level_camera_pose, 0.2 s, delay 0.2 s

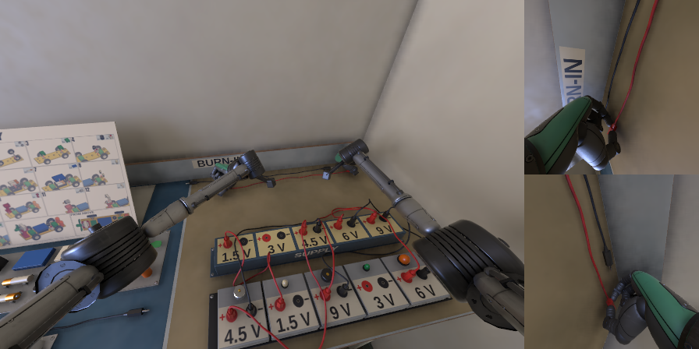R 355 469 580, 65 75 11, -27 9 96, 2, tips 17 34 106, 18 57 108, 7 44 65, -10 42 58, -21 41 53. L -159 469 468, -63 75 -19, 19 -9 -98, 2, tips 18 -34 106, 19 -57 108, 6 -44 65, -10 -41 58, -22 -41 53. Base. Head 0 31. Camera 472, 0 64 76, 100 0 0
R589617395565575511473509596002t500500500i500500500m500500500r500500500l500500500 L460617367437575481519491402002t500500500i500500500m500500500r500500500l500500500 B500500500 E500500

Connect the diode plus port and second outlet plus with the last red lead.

R589617395578559522473500596000t501508496i501493497m500501499r500501498l500501498 L460617367420558485518500402000t501494498i501507497m500499499r500499498l500499499
